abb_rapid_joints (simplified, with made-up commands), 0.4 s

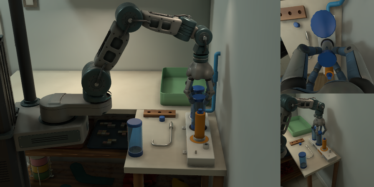R joints 13 -10 23 91 0 66 62, 631 -64 171, 0 0 -100, 40 -91 0, 52, tips 0 -35 157, 35 0 158, 0 36 157, -36 0 158. Torso joints 578. Base. Camera 150 -1413 812, 16 90 -40, 98 -19 -3
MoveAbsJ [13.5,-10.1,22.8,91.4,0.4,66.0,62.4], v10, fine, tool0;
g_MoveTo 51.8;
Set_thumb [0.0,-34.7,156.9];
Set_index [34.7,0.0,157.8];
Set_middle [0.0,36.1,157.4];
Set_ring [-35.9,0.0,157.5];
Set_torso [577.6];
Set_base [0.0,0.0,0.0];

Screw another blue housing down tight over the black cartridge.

MoveAbsJ [13.4,-9.9,22.8,91.5,0.4,65.8,63.5], v10, fine, tool0;
g_MoveTo 64.9;
Set_thumb [0.0,-42.5,157.0];
Set_index [43.2,0.0,157.9];
Set_middle [0.0,43.5,157.4];
Set_ring [-43.4,0.0,157.6];
